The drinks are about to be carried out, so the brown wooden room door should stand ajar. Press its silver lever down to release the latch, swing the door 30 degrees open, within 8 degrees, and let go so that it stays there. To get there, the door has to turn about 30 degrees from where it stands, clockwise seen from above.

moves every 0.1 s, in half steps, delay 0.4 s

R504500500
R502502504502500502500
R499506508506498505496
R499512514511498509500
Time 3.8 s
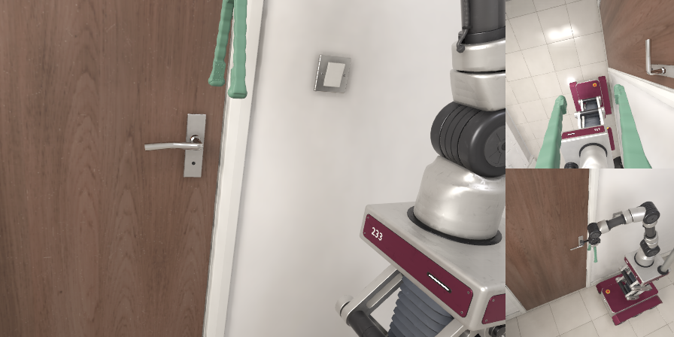C518 R492522405501600500466500594096e579434422

R496520520517496512496
R491530525523496516500
R489538531528496519496
R487540535532494521500
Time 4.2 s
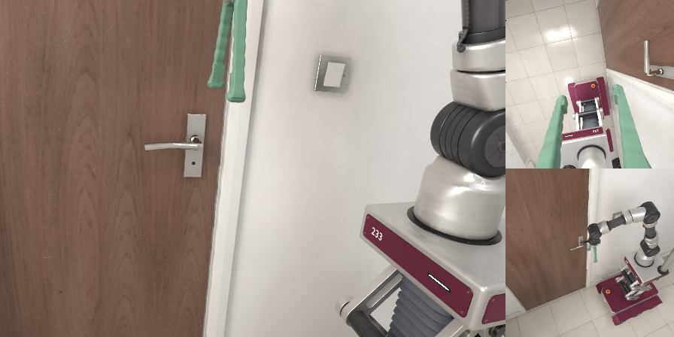C518 R491525407497600506465493593089e580434421

R487538535534494523495
R487536535532494523500
R484536537532494523496
R484536537532494523500
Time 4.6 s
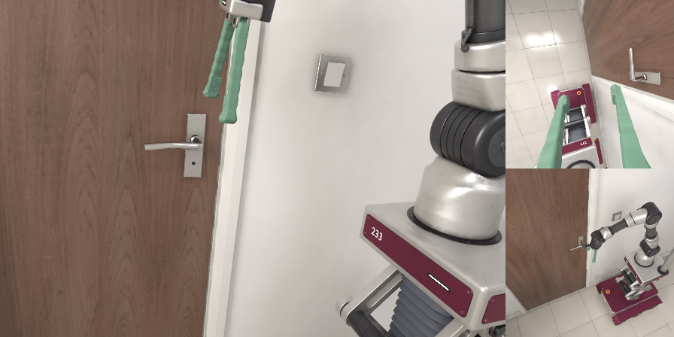C518 R489532413485596524464472589084e581434419

R483536534532492523496
R482534536534492523500
R482534538534494523496
R480532536532494523500
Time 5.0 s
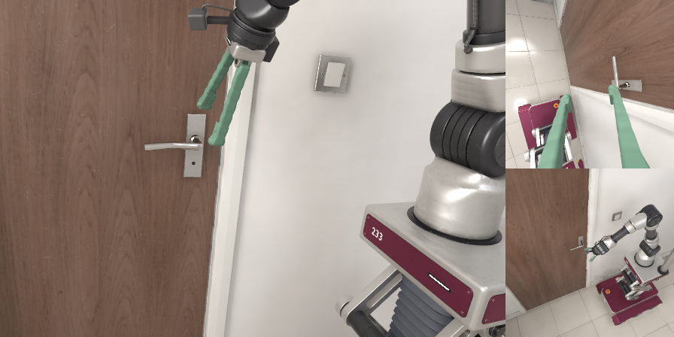C518 R484542422466582546467444576072e579435414

R480528538532494523496
R478526538532494521500
R478522538530494521500
R479518532526496519500
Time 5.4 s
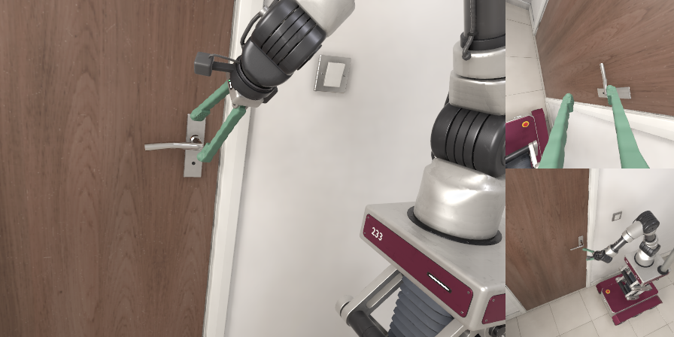C518 R480549429453565560473425560067e572440403

R483512526521496516497
R488508521517496512500
R492504515511498509500
R497500510507498507500
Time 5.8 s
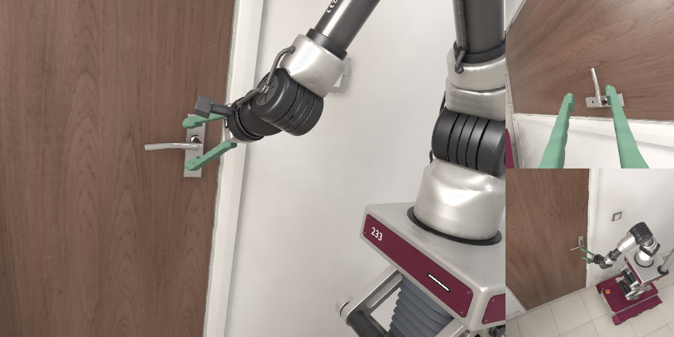C518 R475554436443543570483410541063e561450391

hold
R504498502500500500500
hold
hold
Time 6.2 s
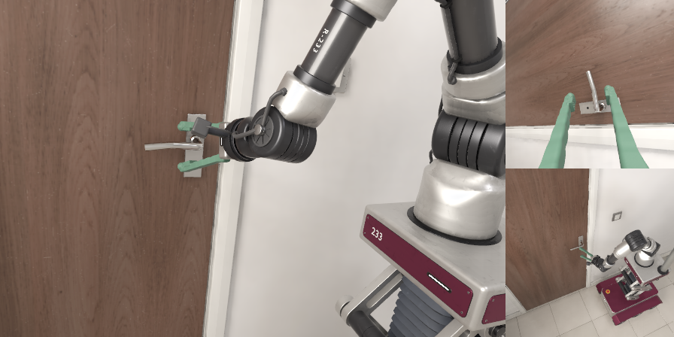C518 R472555439438532572489406532060e556456386

R495502512
R481506526
R470512541
R463518549500500500494
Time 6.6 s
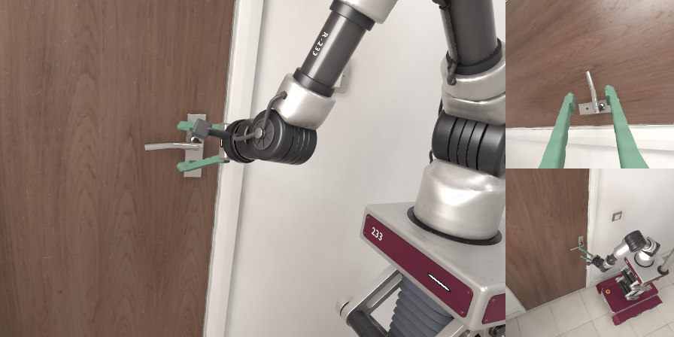C518 R472555439438532572488406532060e556455386

R463518549
R468514543500500500487
R475510534
R484508524
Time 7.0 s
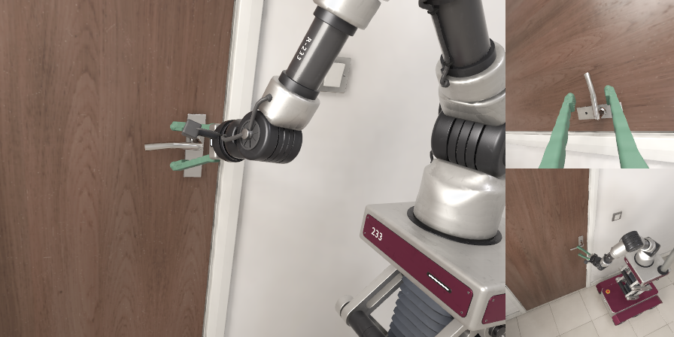C518 R466558447439532572489406532055e550459388

R494504516
hold
hold
R504498500500500500460
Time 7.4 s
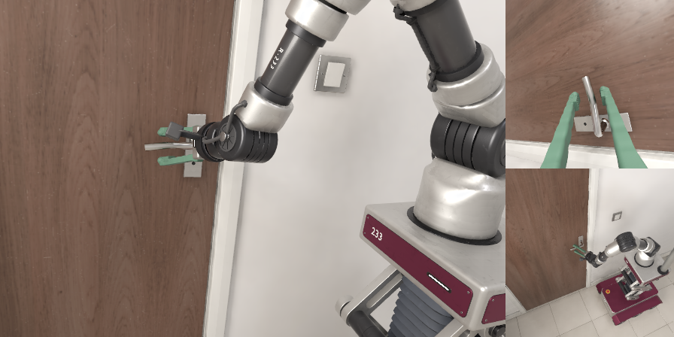C518 R459562455439532572489406532042e544463391

R502498502500500500460
R502498502500500500460
hold
hold
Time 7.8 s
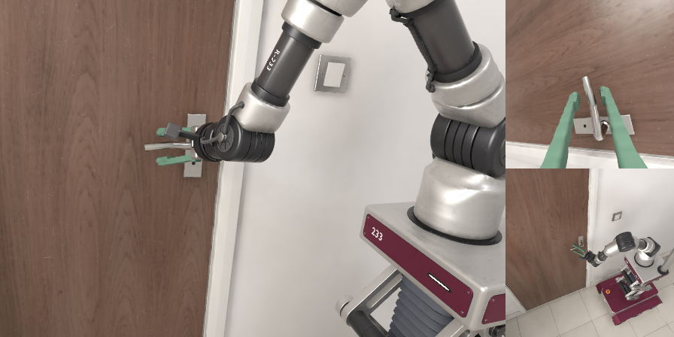C518 R459561455439532572488406532040e543463391

R504506500502500496500
R504512500505500488500
R506520503508500479500
R508526503509500471500
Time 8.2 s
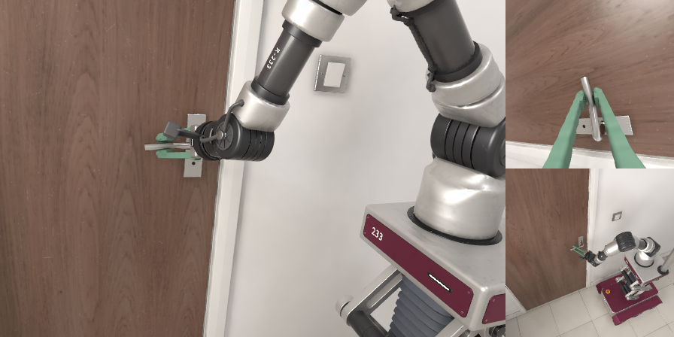C518 R459561455439533572488406532013e543463392

R510530503511500467500
R512530505511500467500
R514530505511500467500
R515530508511502467500
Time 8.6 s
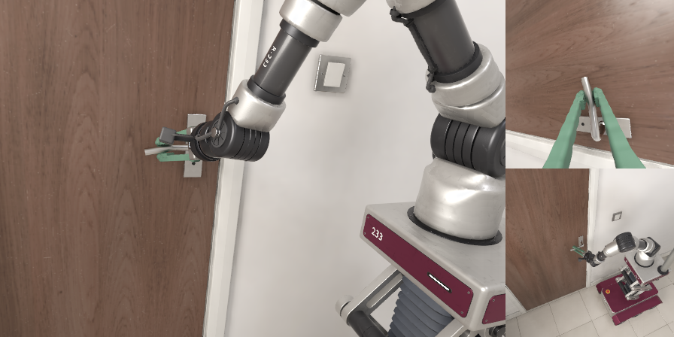C518 R460564455445538574472408526013e543464391

R517528508511502469500
R517526508511500471500
R517524508509500475500
R517520508506500480500
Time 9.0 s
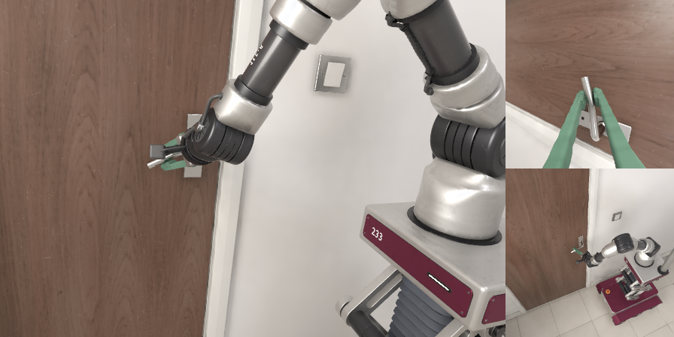C518 R462570455458545579445418517012e541466391

R516514502503502488500
R513510493
R514506481498502502500
R517506468496504504500
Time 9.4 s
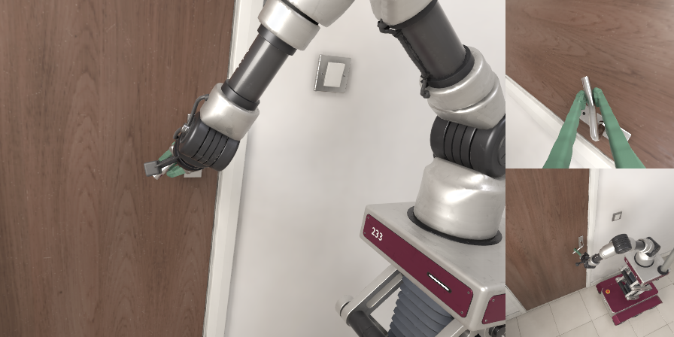C518 R464573456466547582430429512012e538468392

R519506452493504507500
R518504441491504511500
R515500431488506519500
R511496425486508525500
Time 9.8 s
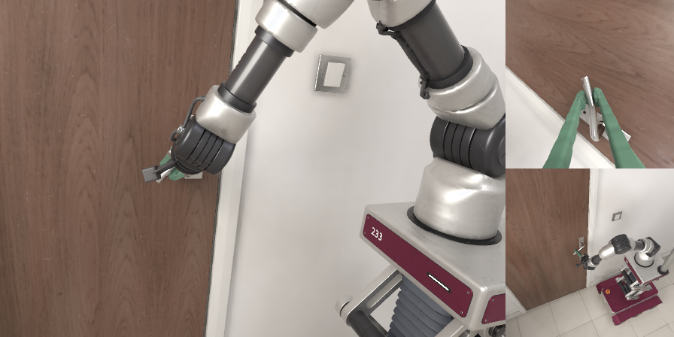C518 R465573452468547582430430513012e538469391

R508492416485506531500
R505490412484506537500
R503488410486506539500
R501488410488506539500
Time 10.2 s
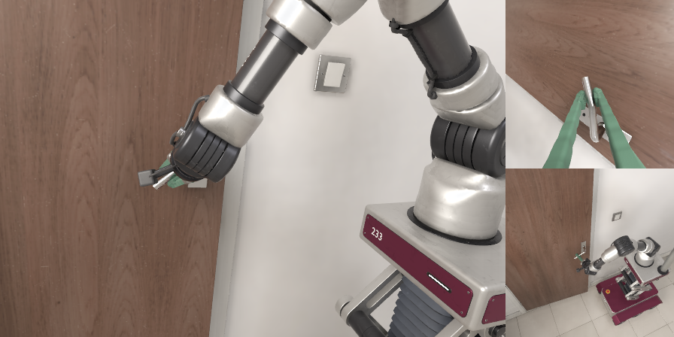C518 R467571436466549581441423522012e543467386

R499488409490504539500
R497486409492504539500
R495486411494504542500
R493484413496504542500
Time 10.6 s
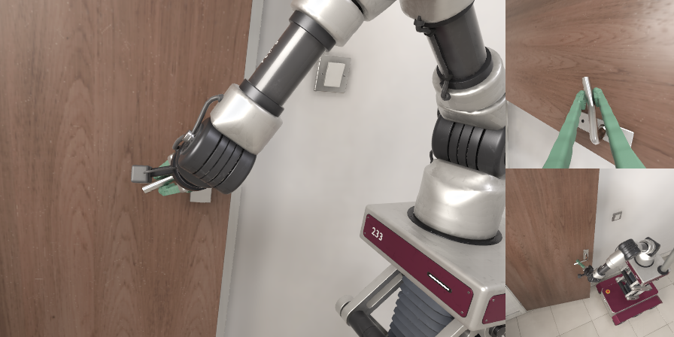C518 R466568419459546579460413530012e549467377

R492488415496504538500
R490490417497504532500
R490496423500502524500
R489502429500502516500
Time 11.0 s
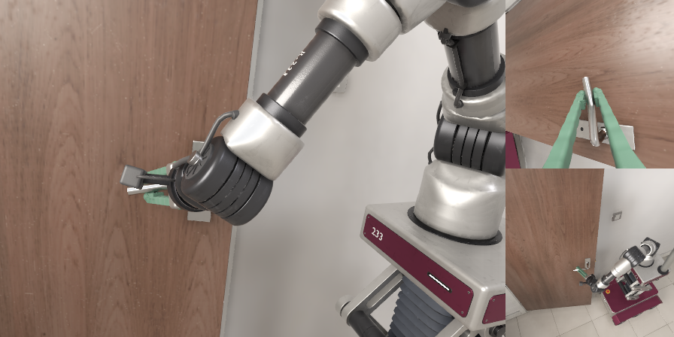C518 R464562399451535580488407534012e554472366

R488504439499502510500
R489504447499502508500
R490502457499502508500
R491502465
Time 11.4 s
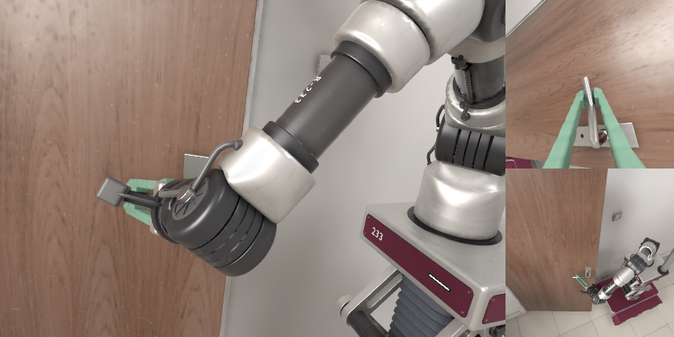C518 R462561384450529582500406534013e556481358

R494502475501500508500
R495502487
R498502496
hold
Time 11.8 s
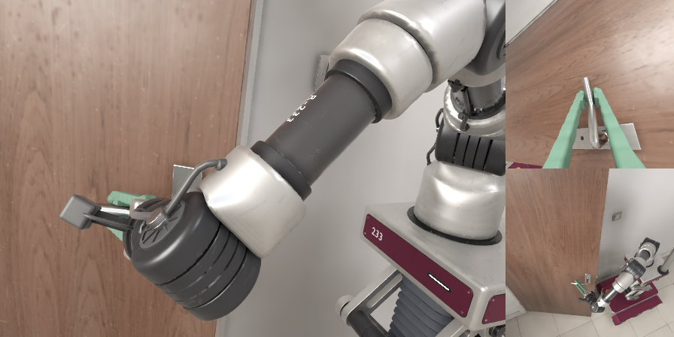C518 R460561373452529583501406534013e554487355

hold
R500502504499500506537
hold
hold
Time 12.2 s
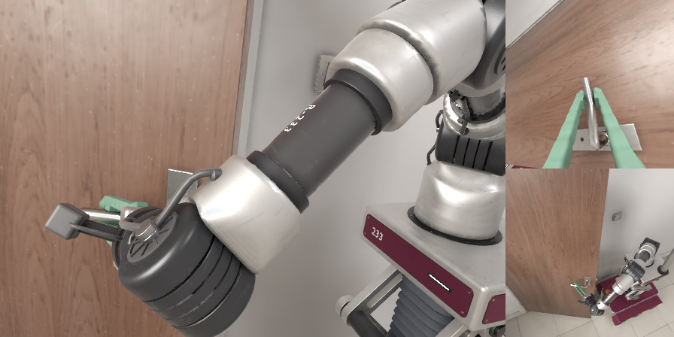C518 R459561371452529583502406534013e554489354

hold
R508496497502500502510
R514492483
R523486466
R537480447
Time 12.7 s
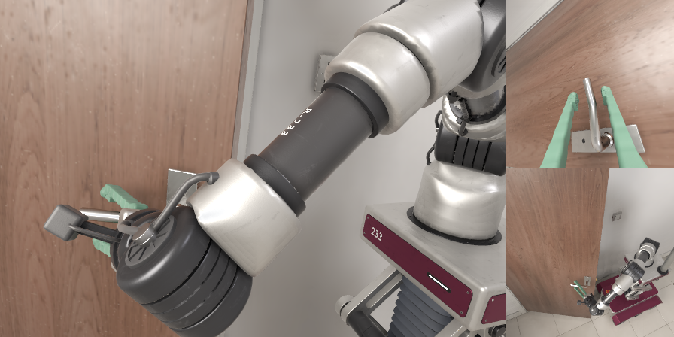C518 R459562371451528583504406534050e554490354

R547474432e502538482
R549472427
R547474432500500500500
R540480446
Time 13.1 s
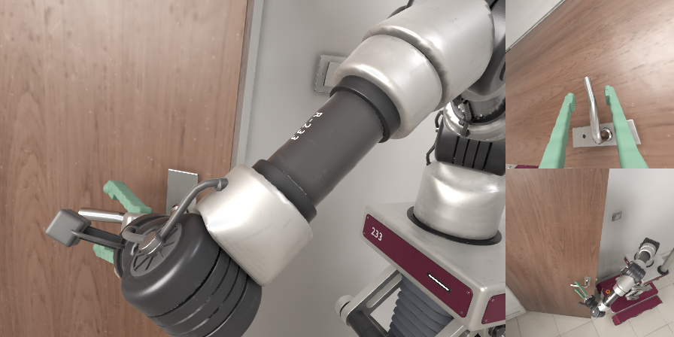C518 R462560366451527583505406533060e557490351

R530486461
R516492483
hold
hold
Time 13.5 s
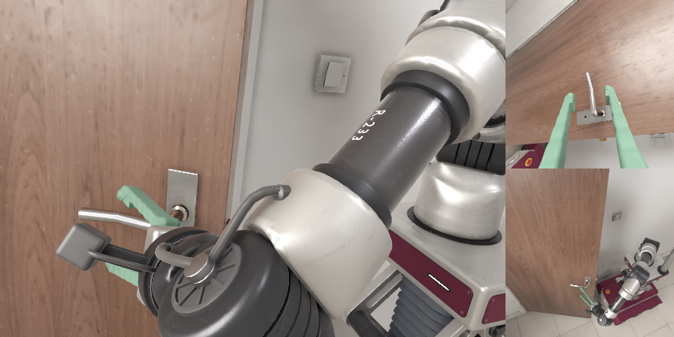C518 R471555350451528583504406534060e562492347

hold
hold
hold
R506498505
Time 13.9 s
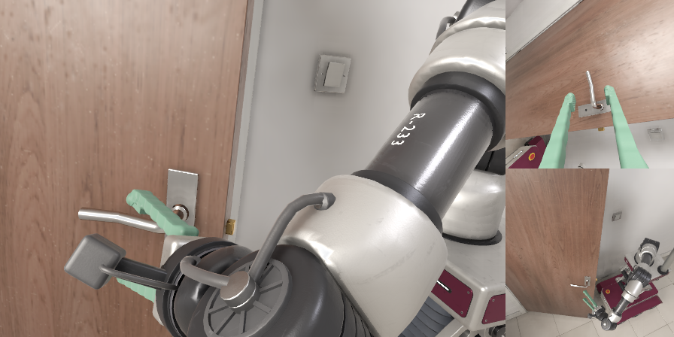C518 R474553346451527583504406534060e563492346

hold
hold
hold
hold
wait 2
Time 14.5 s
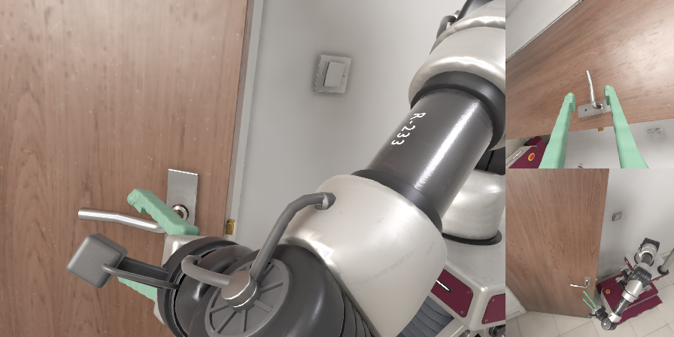C518 R474553347451527583505406534060e563492346

hold
hold
hold
hold
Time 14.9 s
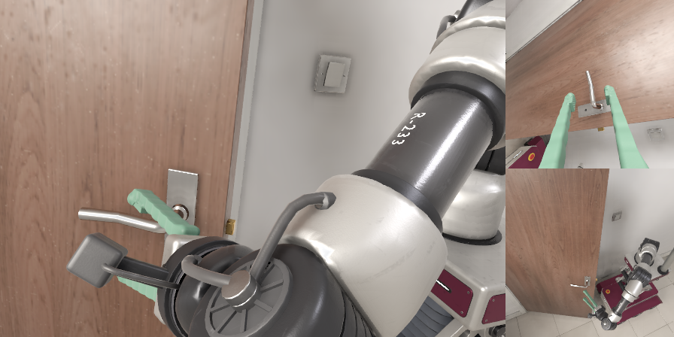C518 R474553347451527583505406534060e563492346

hold
hold
hold
hold
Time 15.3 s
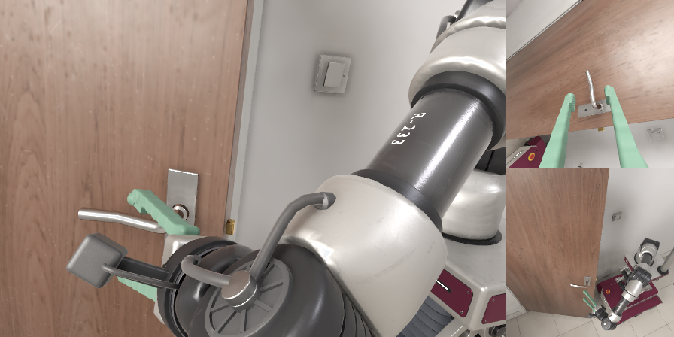C518 R474553347451527583505406534060e563492346

done
